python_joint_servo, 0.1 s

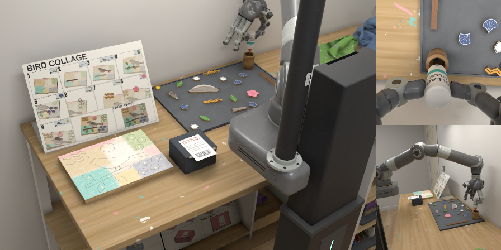R joints 41 63 20 51 -43 82 -134, 679 -398 146, 0 0 -100, 7 100 0, 27, tips 0 -27 157, 30 94 176, 0 23 160, -30 103 173. Torso joints 849. Base. Camera -720 960 1136, 64 -48 -60, -58 -81 3
arm.servo_j([0.722, 1.093, 0.353, 0.893, -0.744, 1.427, -2.340])
arm.gripper.move(0.027)
arm.move_thumb(0.000, -0.027, 0.157)
arm.move_index(0.030, 0.094, 0.176)
arm.move_middle(0.000, 0.023, 0.160)
arm.move_ring(-0.030, 0.103, 0.173)
torso.move(0.849)
base.move(0.000, 0.000, 0.000)

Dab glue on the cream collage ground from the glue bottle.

arm.servo_j([0.723, 1.115, 0.352, 0.902, -0.737, 1.387, -2.321])
arm.gripper.move(0.012)
arm.move_thumb(0.000, -0.022, 0.155)
arm.move_middle(0.000, 0.013, 0.156)
arm.move_ring(-0.030, 0.108, 0.170)
